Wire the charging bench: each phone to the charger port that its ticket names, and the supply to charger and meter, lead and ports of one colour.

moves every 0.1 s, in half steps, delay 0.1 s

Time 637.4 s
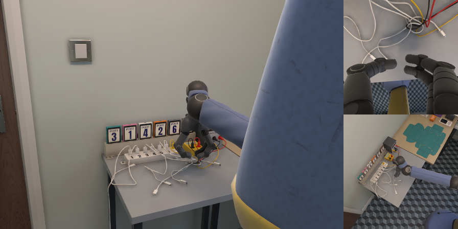C518 R537621516504600501593496536017t500479658i515519660m485519660e603584412

R593496572500436497500
R590498568498428501500
R585502565498426504500
R573514554496436505500
R555526542499450506500
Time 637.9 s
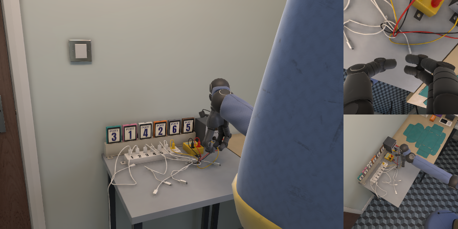C518 R558623532501600500560499580018t500479659i515519660m485519660e598584412

R533536526500466503500
R517540510501480502500
R507532503
R502522499502496499500
R498510497502498499500
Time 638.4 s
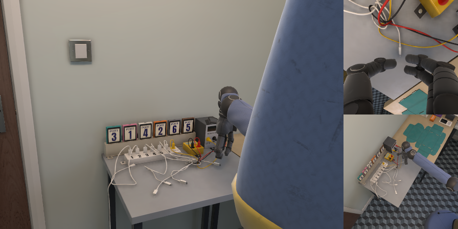C518 R563632536500600499544501590018t500479659i515519660m485519660e595584411

hold
hold
hold
hold
R496502498500514500500
R493508497500526500500
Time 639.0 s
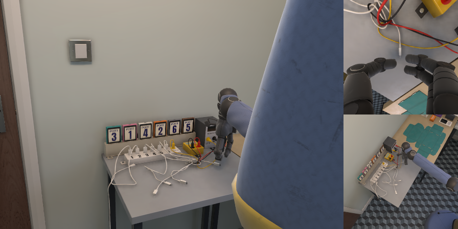C518 R563633536500600500545500589018t500479659i515519660m485519660e595584411

R490518497502532499500
R489526498502532499500
R490530497500532500500
R493528497500530500500
R498524497502520499500
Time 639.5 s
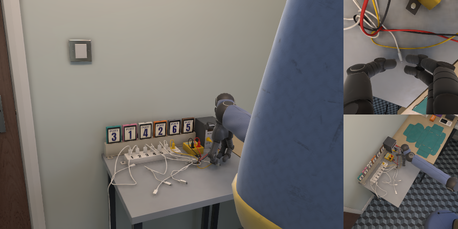C518 R560639536500600500568500573018t500479659i515519660m485519660e593584411

R500516497
R500506497
R499500496
hold
hold
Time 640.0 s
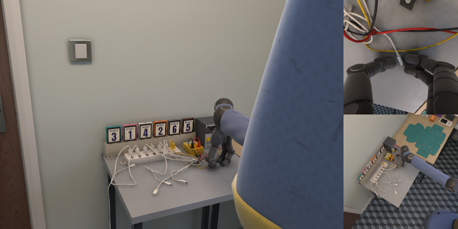C518 R560643536500600500573500569018t500479659i515519660m485519660e593584411

Rt500505500i500496500m500496500
Ri500495500m500495500
R502496499498498501500t500505500i500495500m500495500
Rt500504500i500495500m500495500
Rt500503500i500495500m500495500
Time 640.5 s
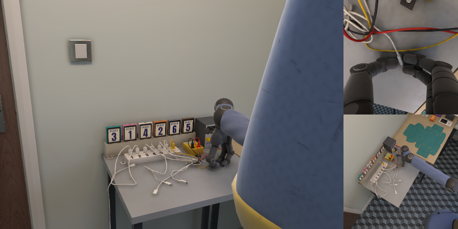C518 R560643536500600500572500569007t500485659i515514660m485514660e592584411

Rt500503500i500495500m500495500
R499498498t500504500i500495500m500495500
Rt500504500i500495500m500496500
R500500497t500501499i500499499m500499499
Rt500503497i500497498m500498498
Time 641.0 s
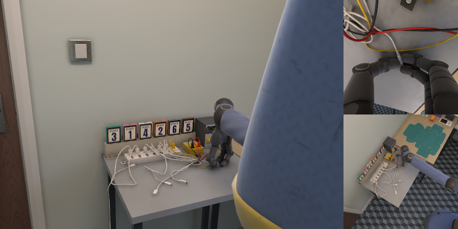C518 R560643536500600500572500569000t500487659i515510661m485509661e592584411

Rt500505495i500495496m500496496
Rt500506496m500496497
Rt500507496i500494497m500496498
Rm500498500
Ri500493497
